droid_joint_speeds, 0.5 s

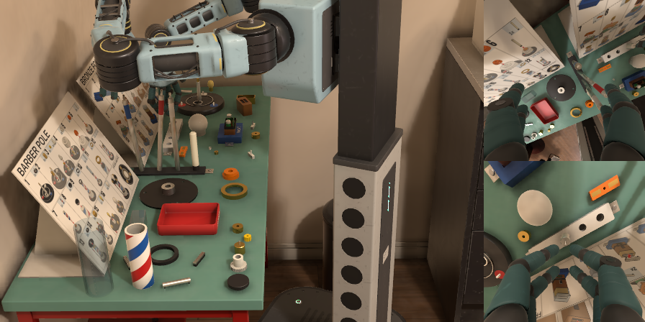R joints 83 20 -105 66 92 -72 -38, 555 -115 88, -1 0 -100, 11 99 0, 14, tips 19 -15 131, 19 15 131, -19 15 131, -19 -15 131. L joints 88 43 -77 102 90 -102 143, 472 162 282, 0 0 -100, -10 -100 0, 112, tips 19 66 131, 19 -66 131, -19 -66 131, -19 66 131. Torso joints 716. Base. Camera -556 1457 906, 43 -77 -47, -89 -46 -5

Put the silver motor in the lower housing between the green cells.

[-0.03, -0.02, 0.00, -0.04, -0.01, 0.02, -0.01, 0.87, 0.000, 0.000, 0.000, 0.000, 0.000, 0.000, 0.000, 0.000, 0.000, 0.000, 0.000, 0.000, 0.00, 0.00, 0.00, 0.00, 0.00, 0.00, 0.00, 0.00, 0.000, 0.000, 0.000, 0.000, 0.000, 0.000, 0.000, 0.000, 0.000, 0.000, 0.000, 0.000, 0.000, 0.000, 0.000, 0.000]
